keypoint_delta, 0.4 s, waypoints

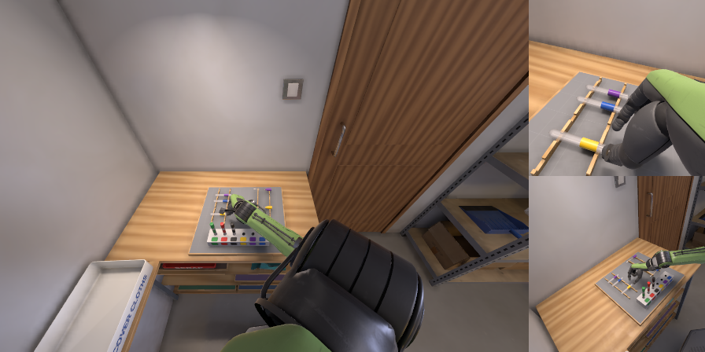R -169 692 487, -47 88 8, 0 -9 100, 11, tips 15 29 125, 15 65 125, 6 44 74, -10 41 66. Base. Head -51 44. Camera 759, 0 69 72, 100 0 0

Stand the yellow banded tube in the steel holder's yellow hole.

R464515506500499492500503483t500500500i499499500m500500500r500500500
